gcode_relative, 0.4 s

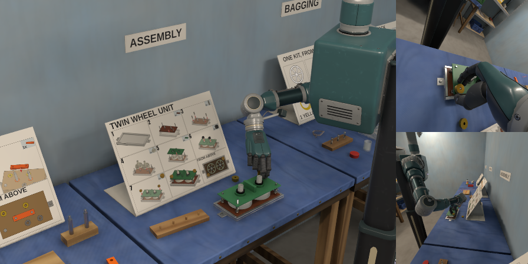R 322 -143 65, 0 0 -100, -64 77 0, 28, tips 14 25 124, 23 69 125, 6 68 125, -10 40 66, -21 39 59. Base. Camera -258 1300 980, 44 -78 -45, -87 -50 1

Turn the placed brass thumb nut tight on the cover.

G91 G1 X-0.9 Y0.4 Z-1.4 A0.1 B0.0 C-0.5 S16.1
M100 (thumb) 0.7 4.8 1.0
M100 (index) 0.1 -9.5 0.1
M100 (middle) 0.0 -8.0 0.1
